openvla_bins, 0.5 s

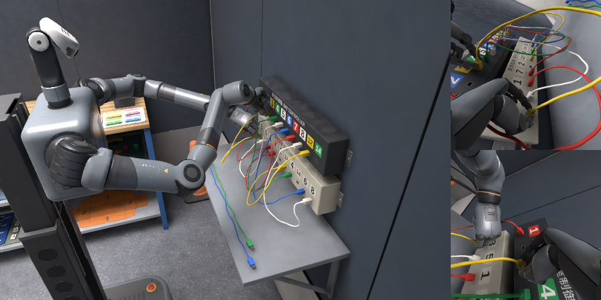R 152 -153 1285, 59 57 57, 11 -75 65, 2, tips 14 33 124, 25 58 125, 6 45 63, -14 43 56. L 130 -70 1455, 62 56 54, -56 -16 81, 2, tips 15 -33 123, 25 -58 124, 6 -45 64, -13 -42 57. Base. Camera 870, -4 -83 -55

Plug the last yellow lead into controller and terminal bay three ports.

137 127 131 128 128 128 0 129 134 125 127 123 125 128 128 128 128 128 128 136 128 132 128 128 128 0 128 122 125 127 134 125 128 128 128 128 127 127 128 128 128
